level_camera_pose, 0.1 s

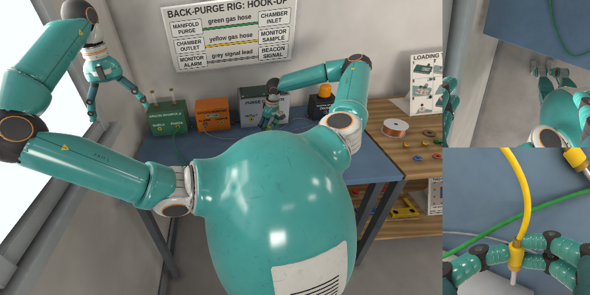R 164 662 953, -7 99 11, -78 2 -62, 8, tips 0 -13 128, 12 11 129, -12 12 130. L -323 296 589, 0 100 0, 96 0 29, 126, tips 0 75 145, 12 -74 147, -12 -74 147. Base. Camera 723, -6 62 78, 99 10 0
R541666488493599511422502438008t500500500i500500500m500500500 L419574397500600500596500529126t500500500i500500500m500500500 B500500500

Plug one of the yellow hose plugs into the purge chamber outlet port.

R532666490496599514409502460000t500516489i500487492m500485491
